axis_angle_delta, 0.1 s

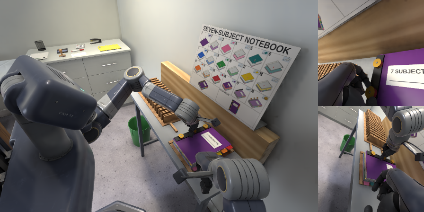R 369 -148 115, 0 0 -100, 46 89 0, 19, tips 17 24 106, 17 70 108, 6 44 74, -10 41 66, -21 39 60. L 522 74 44, 0 1 -100, -81 -59 0, 10, tips 17 -28 106, 18 -64 107, 7 -44 72, -10 -40 64, -21 -39 57. Base. Camera 133 -320 594, 37 71 -60, 88 -47 -1

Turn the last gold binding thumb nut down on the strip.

right position: 0.0 0.0 0.0; rotation: -0.97 -0.22 0.01 0.1; gripper: 1.8; thumb: 0.0 0.0 0.0; index: 0.0 0.0 0.0; middle: 0.0 0.0 0.0; little: 0.0 0.0 0.0
left position: 0.1 0.0 0.1; rotation: -0.02 0.01 -1.00 20.4; gripper: 0.0; thumb: 0.1 -1.3 -0.5; index: 0.2 1.4 -0.6; middle: 0.0 0.0 -0.3; ring: 0.0 0.0 -0.3; little: 0.0 0.0 -0.1
base: 0.0 0.0 0.0
